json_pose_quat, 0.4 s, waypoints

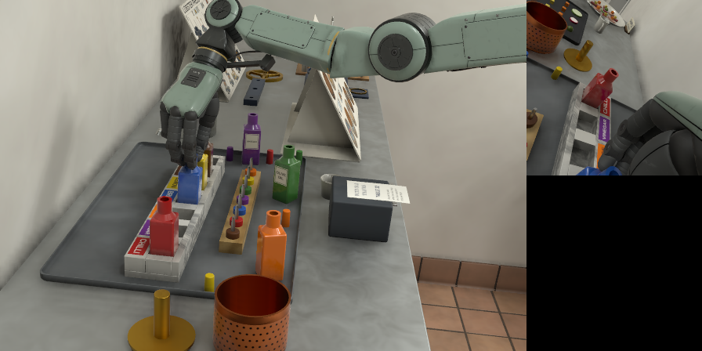R 785 -179 129, 6 0 -100, 36 93 2, 13, tips 20 37 149, 31 69 150, 9 69 150, -14 52 68. Base. Camera 567 943 594, 7 -91 -40, -99 -10 6
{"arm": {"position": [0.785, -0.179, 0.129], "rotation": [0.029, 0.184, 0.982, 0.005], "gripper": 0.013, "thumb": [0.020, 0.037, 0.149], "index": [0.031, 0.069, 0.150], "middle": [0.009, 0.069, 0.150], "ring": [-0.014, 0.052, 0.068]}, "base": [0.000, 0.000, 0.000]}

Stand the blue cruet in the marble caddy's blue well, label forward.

{"arm": {"position": [0.784, -0.179, 0.140], "gripper": 0.015, "thumb": [0.020, 0.036, 0.149], "index": [0.031, 0.070, 0.150], "middle": [0.009, 0.070, 0.150]}}
